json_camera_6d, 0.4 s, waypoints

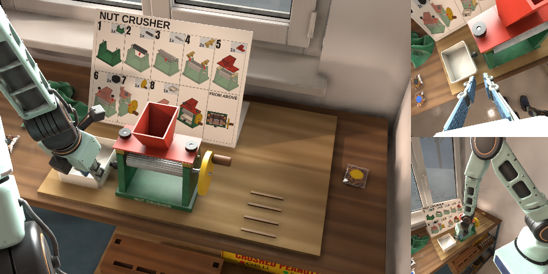R -253 77 1110, 6 39 92, 91 36 -22, 23. Base. Camera 948, 0 -72 -70
{"arm": {"position": [-0.253, 0.077, 1.110], "rotation": [0.415, -0.847, 0.333, 0.908, 0.360, -0.216], "gripper": 0.023}, "base": [0.000, 0.000, 0.000]}

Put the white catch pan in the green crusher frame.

{"arm": {"position": [-0.250, 0.060, 1.163], "rotation": [0.225, -0.939, 0.259, 0.967, 0.181, -0.180], "gripper": 0.023}, "base": [0.000, 0.000, 0.000]}
